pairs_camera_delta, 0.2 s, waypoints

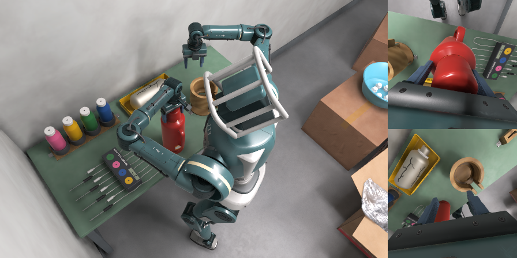R -1 -322 1486, -4 52 85, 99 -11 12, 66. L -98 -65 1398, -6 54 84, -79 49 -37, 88. Base. Camera 1444, 5 -53 -85

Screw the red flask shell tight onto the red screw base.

R: position x=-2 y=-1 z=+2 rotation rx=-0.1 ry=+0.1 rz=-0.1 | L: position x=-4 y=+9 z=+17 rotation rx=+0.4 ry=+8.7 rz=+11.7 grip=-1 | base forward=+0 left=+0 turn_left=+0.0
